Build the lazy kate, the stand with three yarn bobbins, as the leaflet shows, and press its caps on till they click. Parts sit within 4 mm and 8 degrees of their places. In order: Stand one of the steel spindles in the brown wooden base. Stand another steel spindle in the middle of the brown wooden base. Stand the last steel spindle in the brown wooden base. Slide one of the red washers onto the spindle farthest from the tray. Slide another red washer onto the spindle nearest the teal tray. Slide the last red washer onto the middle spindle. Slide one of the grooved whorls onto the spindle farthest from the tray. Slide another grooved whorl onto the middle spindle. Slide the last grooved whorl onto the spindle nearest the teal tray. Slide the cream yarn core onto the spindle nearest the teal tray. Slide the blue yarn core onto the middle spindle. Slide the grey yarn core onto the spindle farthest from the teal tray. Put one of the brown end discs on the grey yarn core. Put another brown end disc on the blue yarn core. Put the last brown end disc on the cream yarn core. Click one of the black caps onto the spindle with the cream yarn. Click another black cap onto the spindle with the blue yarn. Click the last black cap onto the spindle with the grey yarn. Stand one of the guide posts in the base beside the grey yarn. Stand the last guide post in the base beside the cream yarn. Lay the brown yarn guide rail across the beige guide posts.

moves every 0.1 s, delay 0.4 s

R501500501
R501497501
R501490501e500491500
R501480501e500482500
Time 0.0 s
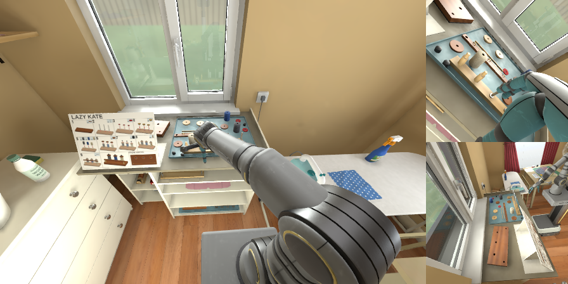C544 R491613353500600500492500600081t513490603i518589604m503590605e536547263

R501472500e500474499
R501468500e500472499
R501469500e500472499
R501473501e500472501
R501483501e500477502
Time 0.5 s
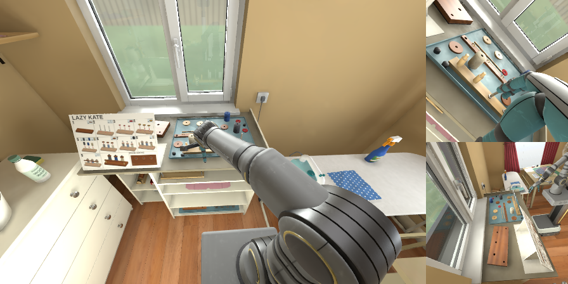C544 R492617347500600500493500600081t513490603i518589604m503590605e535551256

hold
hold
hold
hold
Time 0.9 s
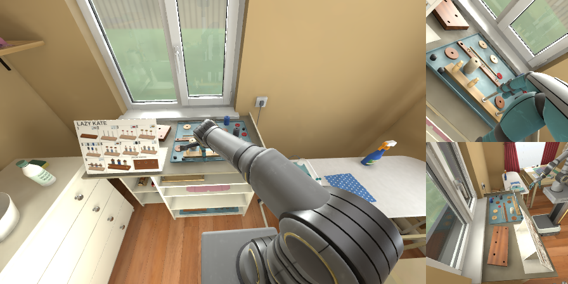C544 R492612353500600500494500600081t513490603i518589604m503590605e535548261

B502502500
B508507499
B517515499
B526523498
B533530498
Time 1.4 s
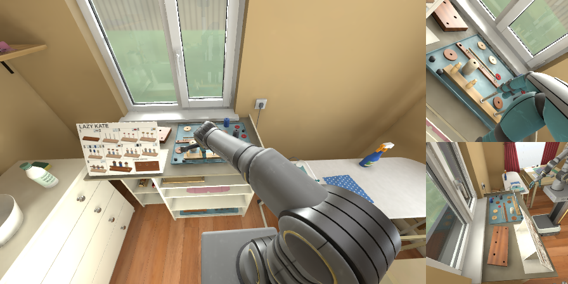C544 R485614353500600500493500600081t513490603i518589604m503590605e528548262

B539535497
B545539497
B549543497
B551546496
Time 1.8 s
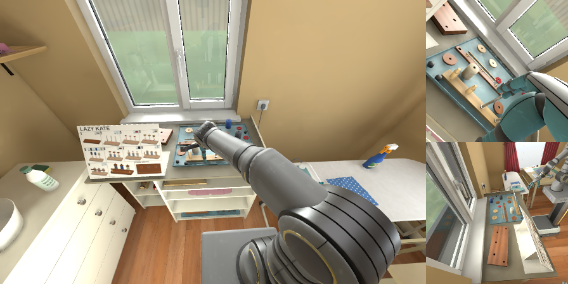C544 R488616354500600500494500600081t513490603i518589604m503590605e530550263

B552546496
B552546496
B550544497
B546541497
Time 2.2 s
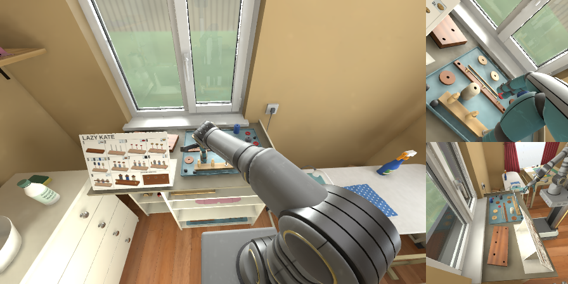C544 R489614356500600500493500600081t513490603i518589604m503590605e533548265

R501499500 B541536497
B534531497
B527524498
B519517499
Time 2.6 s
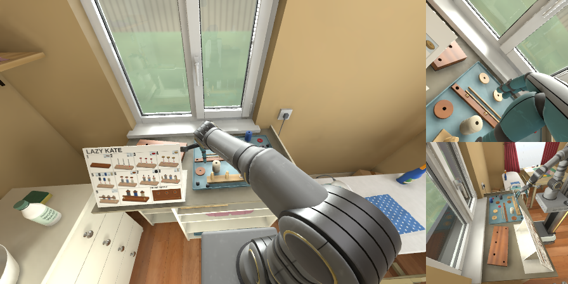C544 R489616356500600500493500600081t513490603i518589604m503590605e533550265

B511509499
hold
hold
hold
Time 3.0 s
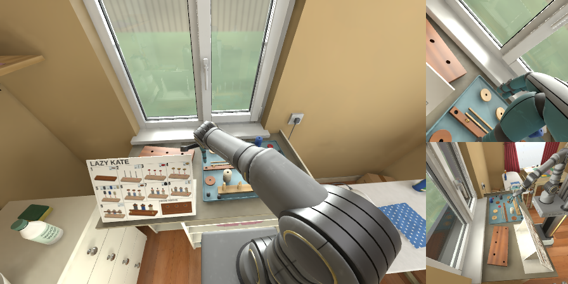C544 R493614357500600500492500600081t513490603i518589604m503590605e538548266

hold
hold
hold
R510502507500497500500t500502501i500498501m500497500
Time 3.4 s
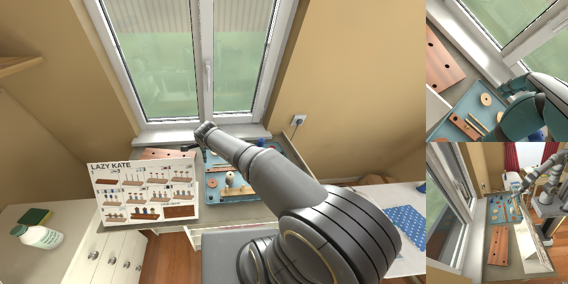C543 R490614353500600500494500600081t513490603i518589604m503590605e533548262

R520505515500494500500t500508501i500492501m500492500
R534509525500491500500t500511501i500489501m500488500
R544513533500488500500t500512500i500488500m500488500
R551515536500486500500t500512500i500489500m500488500
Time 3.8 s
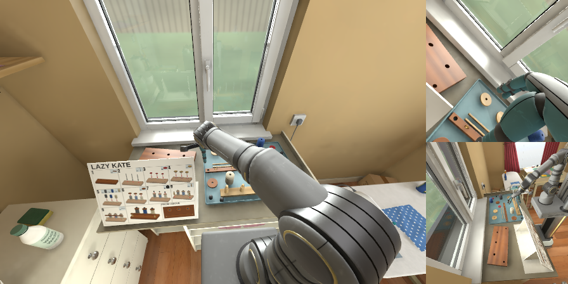C543 R489614354500600500494500600081t513490603i518589604m503590605e532548262

R554516536500485500500t500512500i500489500m500488500
R558517529501483500500t500513500i500488500m500488500
R561518519501482500500t500513500i500489500m500488500
R563518503501482500500t500511500i500488500m500488500
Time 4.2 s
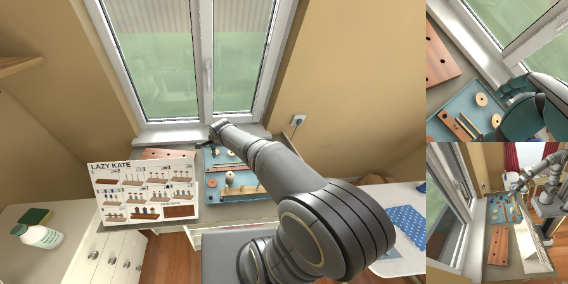C543 R500617362500600500483500599063t513502604i518576605m503577605e533548265

R561517487501483500500t500508500i500495500m500495500
R556516471501484500500t500503500i500495500m500495500
R551515461501485500500i500499500m500499500
R547514455500485500500t501506498i500493498m500496499
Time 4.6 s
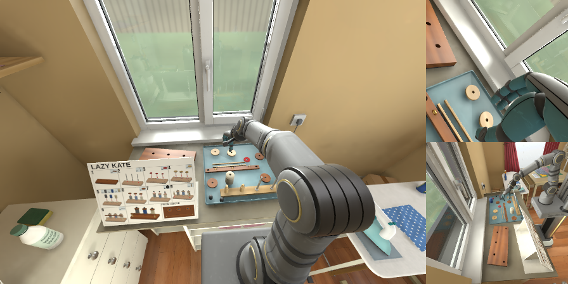C543 R519623370500600499465501594035t513516605i518563606m503563605e535549273

R545513452500486500500t500501500i500499500m500499500
R543512453499487500500t500506499i500496499m500498499
R539513456499488500500t501511497i500493498m500496499
R530515466499490499500t500499500i500501500m500501500
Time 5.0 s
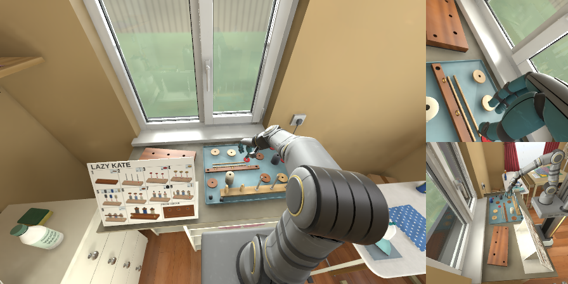C543 R538628361500600501449499586024t513521605i518557606m503557605e537548272

R521517476499493499500m500501501
R511514487t499493502
hold
R502503499
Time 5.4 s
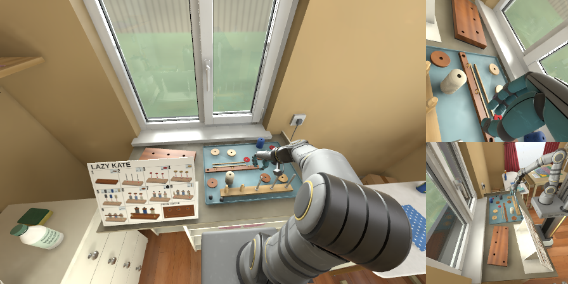C543 R551633346499600501437499578011t513529603i518551604m503554604e539548267

hold
hold
hold
hold
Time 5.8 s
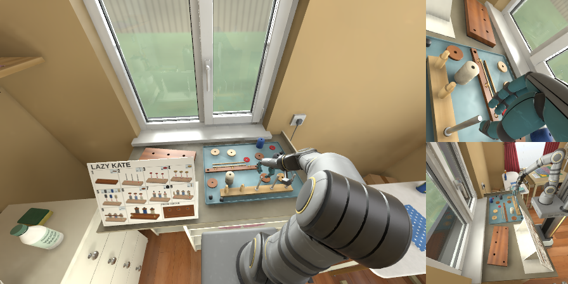C543 R555637341500600500434500575021t513523604i518555605m503556606e540548268

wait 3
R500507501
R500516500
R499527500
R500532500
R500533500
R500530500
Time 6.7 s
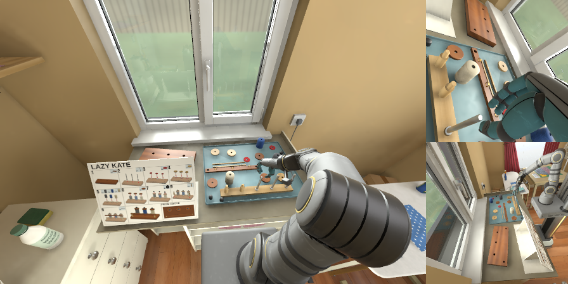C543 R555637341500600500433500575021t513523604i518556605m503556606e540548268

R500520501
hold
hold
R500501500t500503500i500499500m500497500
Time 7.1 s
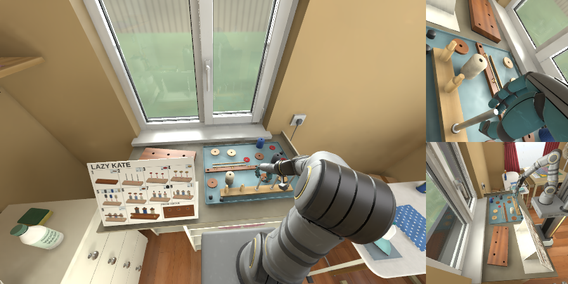C543 R555647341500600500433500575021t513523604i518556605m503556606e542549274

Rt500506500i500496500m500494500
hold
Rt500505500i500496500m500494499
Rt500505500i500496500m500494499
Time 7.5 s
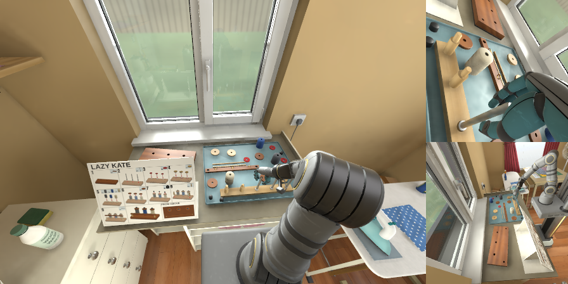C543 R555652341500600500433500575021t513523604i518556605m503556606e543550278

Rt500504500i500496500m500495500
Rt500505500i500496500m500495500
Rt500500499i500501500m500495500
Rt500503499i500498500m500500499
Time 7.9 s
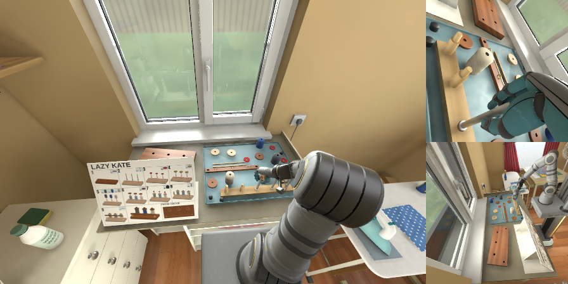C543 R555652341500600500433500575011t513528605i518552605m503550605e543550278

Rt501507497i500495498m500500499
Rt501507498
Rt501507498
hold
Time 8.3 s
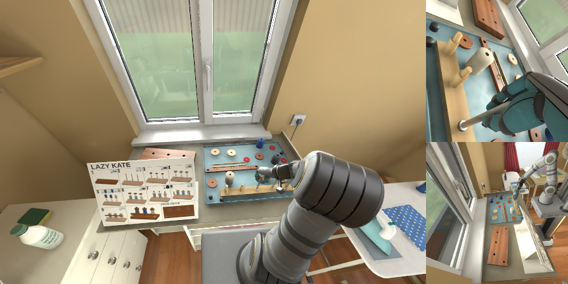C543 R555652341500600500433500575004t513531605i518550606m503544605e543550278

hold
R501490500t501505499
R501481500
R501469501
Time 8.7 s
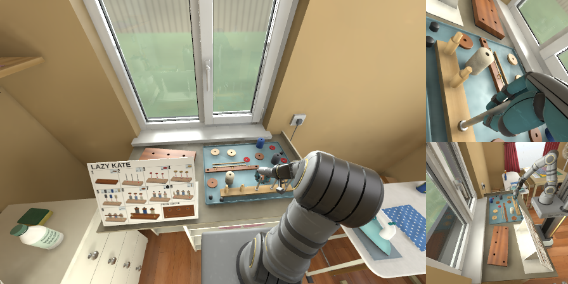C543 R555652341500600500433500575002t512532604i518549605m503544604e543550278

R500461501
R500450501
R498442502
R490441509
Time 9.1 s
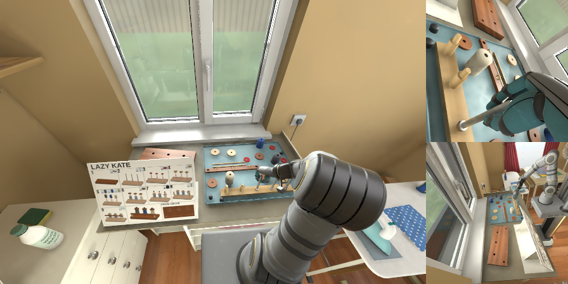C543 R555650341500600500433500575002t512532604i518550605m503544604e543550276

R479446518t502506498i499494498m500499500
R466464529500501501500
R456481538500502501500
R450495543500503501500
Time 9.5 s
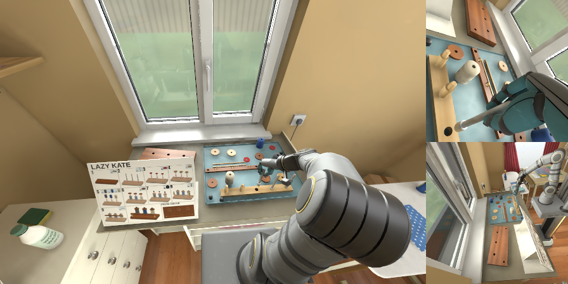C543 R555635341500600500433500575002t512532604i518550605m503544604e539548266

R447502544500503500500
R447505544
R446506544501502500500
R447507545501503501500
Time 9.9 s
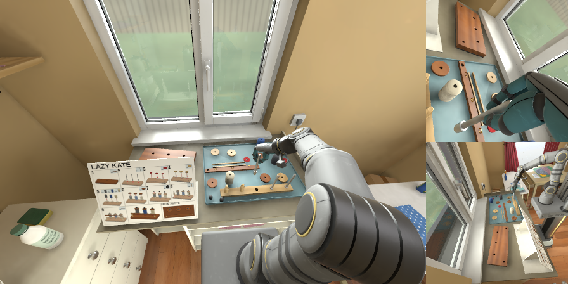C543 R546621349500600500434500575002t512533604i518550605m503543604e537548263

R446507544501503501500
R445507542501503501500
R443507539501503500500
R441507536501503500500
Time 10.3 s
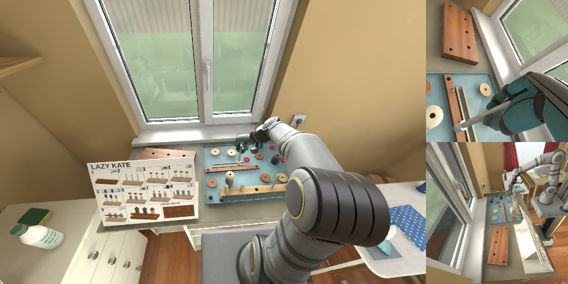C543 R529622363500600499436501577001t512533604i518550605m503543604e537548272

R440508533501503500500
R438508530501503501500
R437508527501503500500
R435508523501503500500
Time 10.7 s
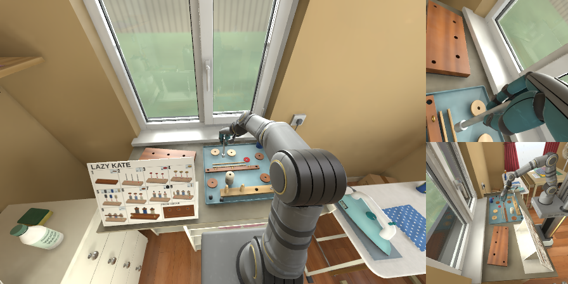C543 R510624377500600499439501579001t512533604i518550605m503543604e535552285

R435509520501504500500
R434509517t503505499
R435510515501504500500
R438515514501503500500
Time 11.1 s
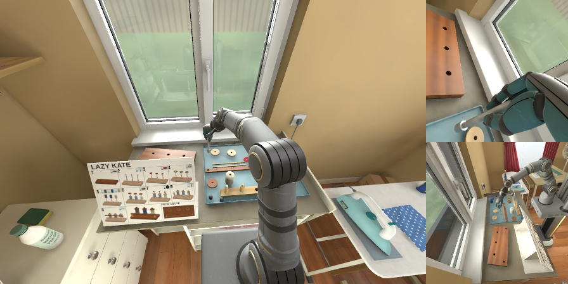C543 R490626387500600499442501581001t512533604i518550605m503543604e528558296

R444521512501503500500
R460527509
R477529506
R492522503
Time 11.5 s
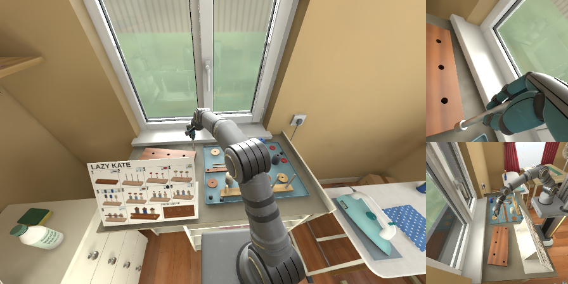C543 R468629394500600499445501584002t513532605i518550605m503543604e516566304

R499512501
hold
hold
hold
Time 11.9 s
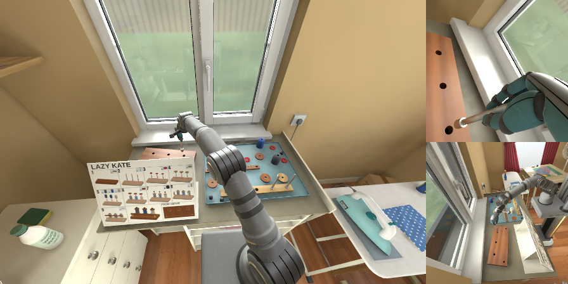C543 R453637397501600499447501585002t514532605i518550605m503543604e507577309

hold
hold
hold
R502498500
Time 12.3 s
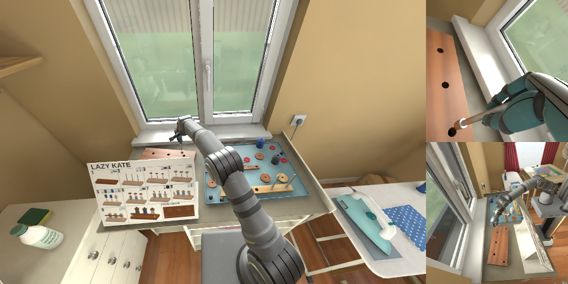C543 R452640397500600500447500585002t514532605i518550605m503543604e506579309

hold
hold
hold
hold
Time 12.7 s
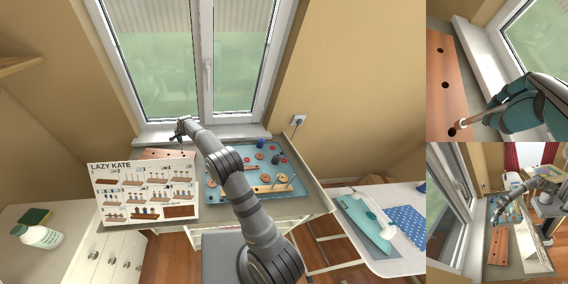C543 R452640397500600500447500585002t514532605i518550605m503543604e506579309

R502501500
R502504500
R502506499t501506498
R502507499
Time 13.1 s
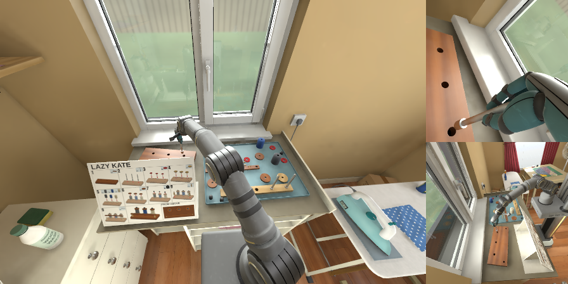C543 R452640397500600500447500585002t514532605i518550605m503543604e506578309

R502506499500500499500
R502506500
R502506500
R502507500499500499500
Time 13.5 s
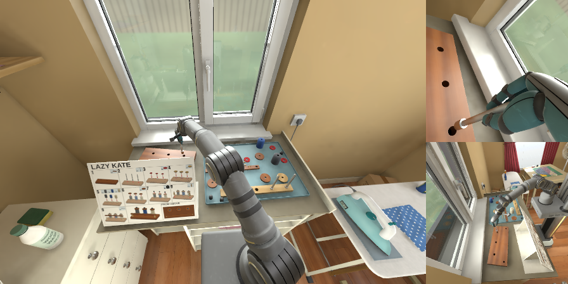C543 R453641397500600500447500585002t514532605i518550605m503543604e506579309

R502507499
R502507499
R502506500
R502506500
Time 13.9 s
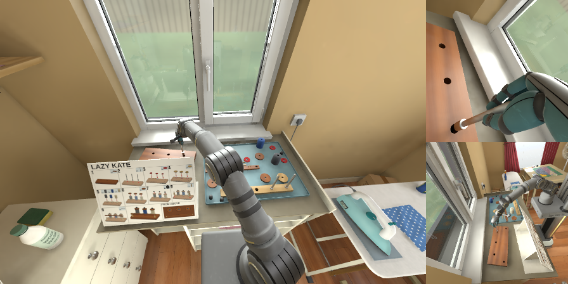C543 R453644397501600500447501585002t513532605i518550605m503543604e506579309

R502506500
R501506500
R501506500
R501506500
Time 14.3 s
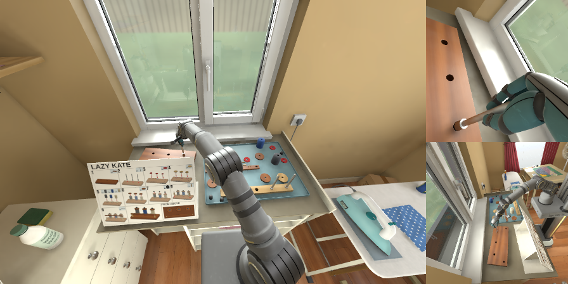C543 R453646397502600499447502585002t513532605i518550605m503543604e506580310

R501507500
R501507500
R501507500
R501506500
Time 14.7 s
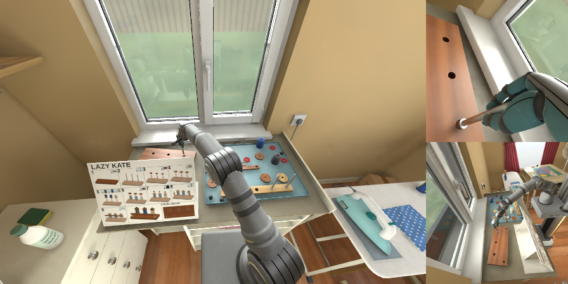C543 R453649397502600499447502585002t513532605i518550605m503543604e506581310

R501505500
R501503500
hold
hold
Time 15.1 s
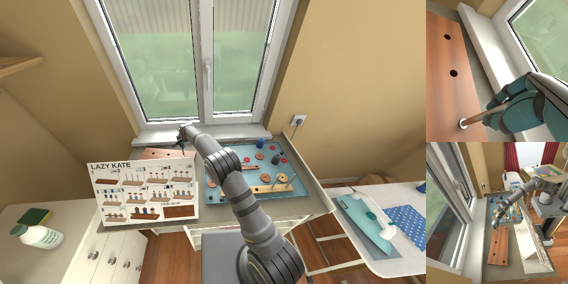C543 R453651397502600499447502585002t513532605i518550605m503543604e505582311

R501502500t500503499i500496499
Rt500501500i500499500
Rt500499500i500501500m500501500
Rt500499500i500502500m500502500
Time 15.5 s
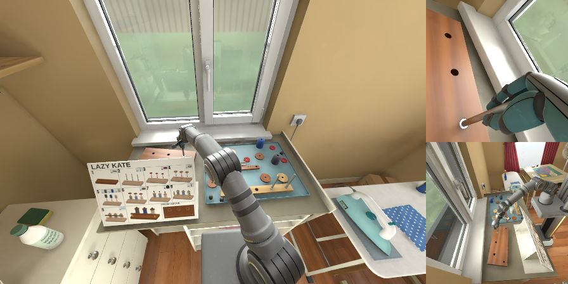C543 R453652397502600499447502585002t513532604i518549605m503543604e505582311

Rt500498500i500502500m500503500
Rt500497500i500503500m500504500
Rt500493500i500507500m500509501
Ri500505500m500509501
Rt500495500i500502500
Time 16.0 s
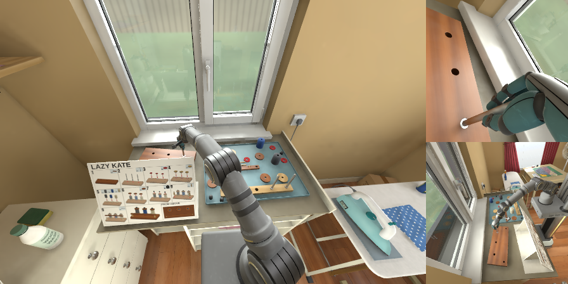C543 R453653397502600499447502585004t513531605i518551605m503544604e505582311

Rm500504500
hold
hold
hold
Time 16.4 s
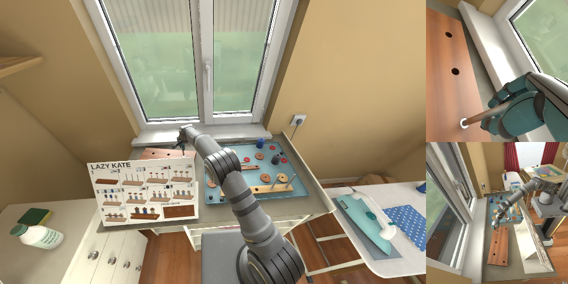C543 R453653397502600499447502585016t513526605i518556605m503552605e505582311

hold
R501488500
R501475500
R501457500
R501446500
R503437499
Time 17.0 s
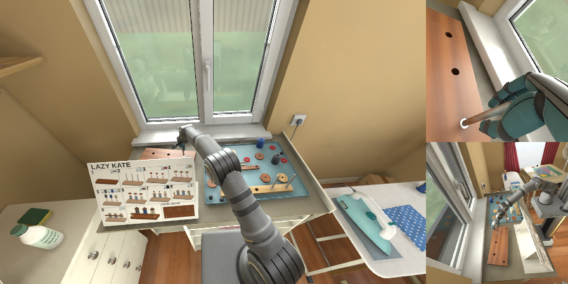C543 R453653397502600499447502585020t513523605i518556605m503556605e505582311

R507434498t500499500m500501500
R518437494
R532444490
R547461485500501500500
